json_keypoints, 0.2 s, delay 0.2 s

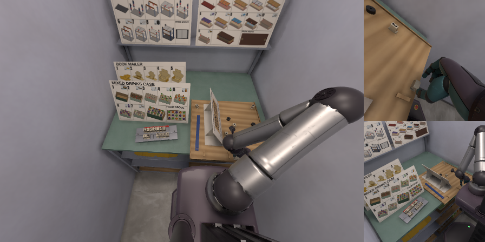R 274 -174 64, 0 0 -100, -5 -100 0, 19, tips 15 23 124, 16 70 125, 6 43 74, -10 40 66, -21 39 59. Base. Head 3 57. Camera 11 156 842, 54 3 -84, 5 -100 0
{"arm": {"points": [274.5, -174.4, 184.3, 275.0, -155.0, 64.3, 273.0, -193.6, 64.3], "thumb": [14.8, 23.2, 124.4], "index": [15.5, 70.2, 125.1], "middle": [6.0, 43.5, 73.6], "ring": [-9.7, 40.5, 66.2], "little": [-21.3, 39.3, 59.3]}, "base": [0.0, 0.0, 0.000], "head": [0.049, 1.001]}

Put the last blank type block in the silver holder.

{"arm": {"points": [275.3, -175.2, 153.8, 276.8, -155.4, 34.0, 274.5, -193.7, 33.7], "thumb": [15.0, 24.0, 124.5], "index": [15.4, 69.9, 125.1], "middle": [5.9, 43.6, 73.9], "ring": [-9.8, 40.6, 66.2], "little": [-20.7, 39.3, 59.4]}, "base": [-0.1, 0.2, 0.000]}
